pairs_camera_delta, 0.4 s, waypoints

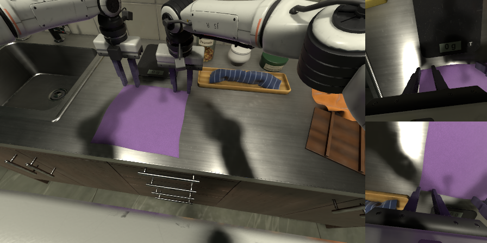R -2 -118 591, 3 45 89, -99 -11 8, 38. L -192 -145 612, 0 58 82, 99 11 -8, 37. Base. Head 8 55. Camera 1341, 0 -58 -82

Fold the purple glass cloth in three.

R: position x=-6 y=+0 z=+3 rotation rx=-0.9 ry=+0.1 rz=+0.1 grip=-6 | L: position x=+6 y=+2 z=+3 rotation rx=+0.3 ry=+0.1 rz=+0.3 grip=-3 | base forward=+0 left=+0 turn_left=+0.0 | head pan=-0.2 tilt=+0.0
